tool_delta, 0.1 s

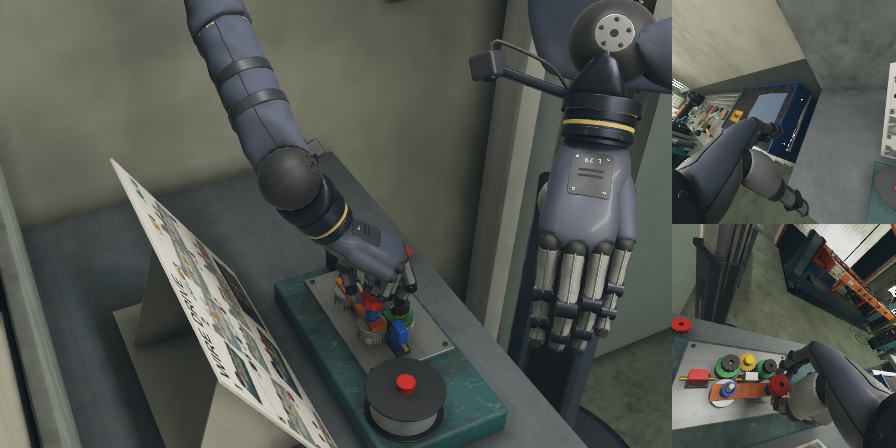R 53 735 778, 0 100 1, 100 0 -5, 26, tips 14 25 124, 25 66 126, 7 66 125, -10 41 57, -22 41 52. L 194 501 538, 0 100 0, 26 0 97, 96, tips 15 12 123, 21 -106 124, 4 -106 125, -13 -107 122, -28 -104 102. Camera 1739, 0 62 78, 100 0 0

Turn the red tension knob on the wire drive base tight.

R503500499499499533485t506521494i497487496m500493497r500500500l500501499 L500501500500500500500
